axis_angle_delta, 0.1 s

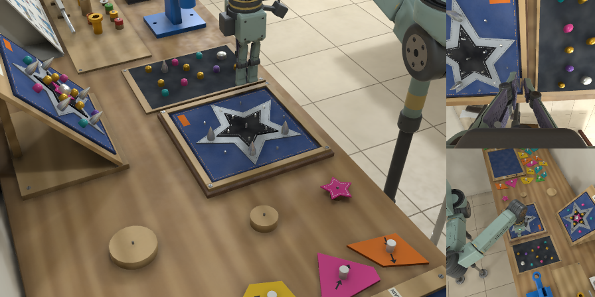R 528 -210 61, 0 -1 -100, -8 -100 1, 12. Base. Camera 979 637 681, -32 -69 -65, -90 44 -2

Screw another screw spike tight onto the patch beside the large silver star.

position: -0.7 4.1 -0.5; rotation: 0.03 0.01 1.00 19.4; gripper: 0.7
base: 0.0 0.0 0.0
